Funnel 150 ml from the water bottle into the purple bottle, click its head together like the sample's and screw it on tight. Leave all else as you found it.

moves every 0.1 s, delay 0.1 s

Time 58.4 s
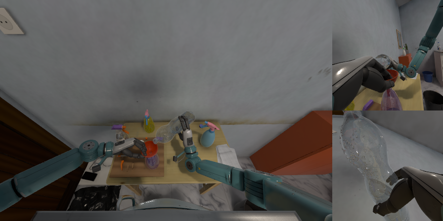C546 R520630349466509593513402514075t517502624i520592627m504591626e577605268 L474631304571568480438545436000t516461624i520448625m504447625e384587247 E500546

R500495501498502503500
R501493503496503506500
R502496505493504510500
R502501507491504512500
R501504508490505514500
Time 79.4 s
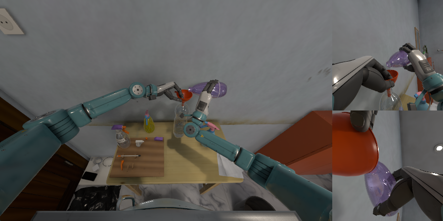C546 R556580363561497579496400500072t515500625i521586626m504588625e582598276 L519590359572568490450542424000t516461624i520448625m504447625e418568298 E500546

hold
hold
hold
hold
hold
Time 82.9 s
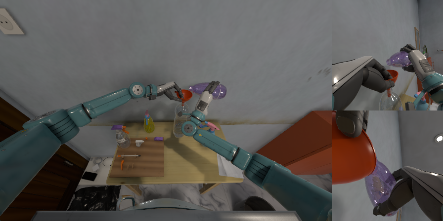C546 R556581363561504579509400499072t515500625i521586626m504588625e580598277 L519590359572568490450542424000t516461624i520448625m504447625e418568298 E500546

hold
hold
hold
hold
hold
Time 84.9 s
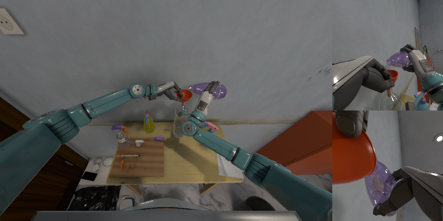C546 R556581363561504579509400499072t515500625i521586626m504588625e580598277 L519590359572568490450542424000t516461624i520448625m504447625e418568298 E500546

hold
hold
hold
hold
hold
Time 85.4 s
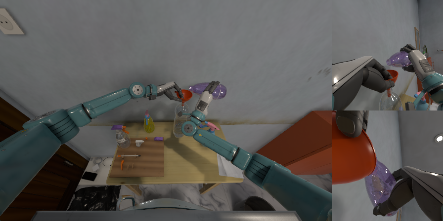C546 R556581363561504579509400499072t515500625i521586626m504588625e580598277 L519590359572568490450542424000t516461624i520448625m504447625e418568298 E500546

hold
hold
hold
R500499499500500497500
R499498499500500495500
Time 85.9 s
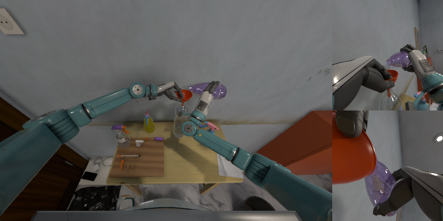C546 R556581363561504579509400499072t515500625i521586626m504588625e580598277 L519590359572568490450542424000t516461624i520448625m504447625e418568298 E500546

R499498500499500494500
R499498501499500494500
R499498500500500495500
R500498500500500495500
R500498500500500496500
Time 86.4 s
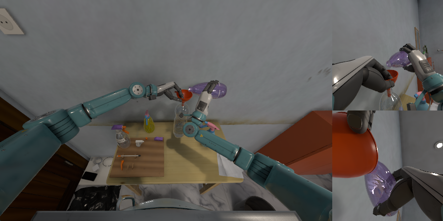C546 R556580363561499579499400499072t515500625i521586626m504588625e582598277 L519590359572568490450542424000t516461624i520448625m504447625e418568298 E500546

R500497500499500497500
R499497500499500497500
hold
R499499500500500498500
R500499500500500498500
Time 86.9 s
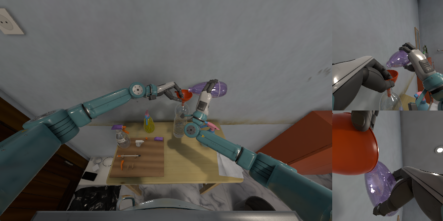C546 R556579363561496579493400500072t515500625i521586626m504588625e583597277 L519590359572568490450542424000t516461624i520448625m504447625e418568298 E500546

R500499500
hold
hold
hold
hold
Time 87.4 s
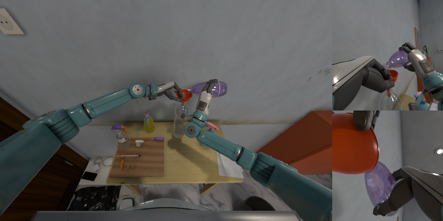C546 R556579363561495579491400500072t515500625i522586626m504588625e584597277 L519590359572568490450542424000t516461624i520448625m504447625e418568298 E500546

hold
hold
hold
hold
hold
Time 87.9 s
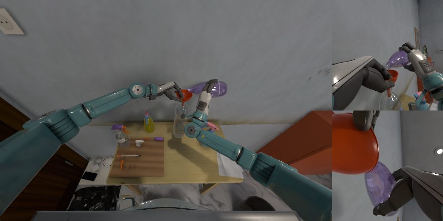C546 R556579363561495579491400500072t515500625i522586626m504588625e584597277 L519590359572568490450542424000t516461624i520448625m504447625e418568298 E500546

hold
hold
hold
hold
hold
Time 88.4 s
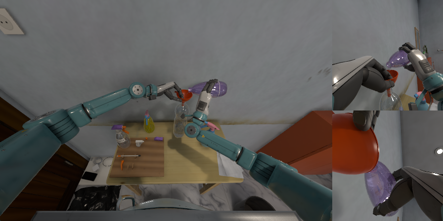C546 R556579363561495579491400500072t515500625i522586626m504588625e584597277 L519590359572568490450542424000t516461624i520448625m504447625e418568298 E500546

hold
hold
hold
hold
hold
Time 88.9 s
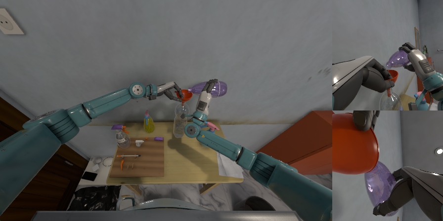C546 R556579363561495579491400500072t515500625i522586626m504588625e584597277 L519590359572568490450542424000t516461624i520448625m504447625e418568298 E500546

hold
hold
R501501500501500503500
R501503500501500506500
R501503499501500508500
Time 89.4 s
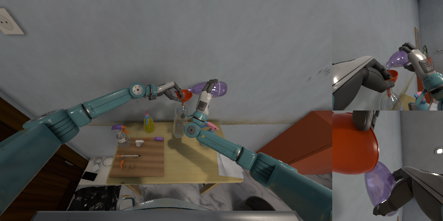C546 R556579363561496579493400500072t515500625i522586626m504588625e583597277 L519590359572568490450542424000t516461624i520448625m504447625e418568298 E500546

R501502499500500508500
R500502500500500507500
R500501500501500505500
R500500500501500503500
R500500500
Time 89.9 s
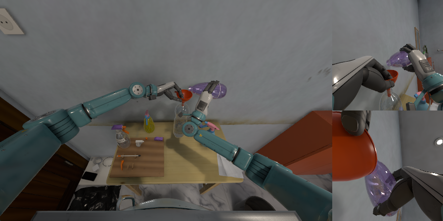C546 R556581363561502579505400499072t515500625i521586626m504588625e580598277 L519590359572568490450542424000t516461624i520448625m504447625e418568298 E500546

hold
hold
hold
hold
hold
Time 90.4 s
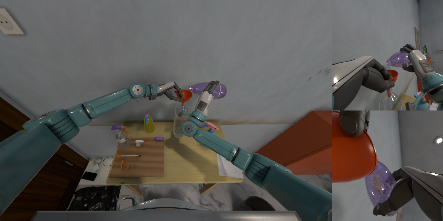C546 R556581363561503579506400499072t515500625i521586626m504588625e580598277 L519590359572568490450542424000t516461624i520448625m504447625e418568298 E500546

hold
hold
hold
hold
hold
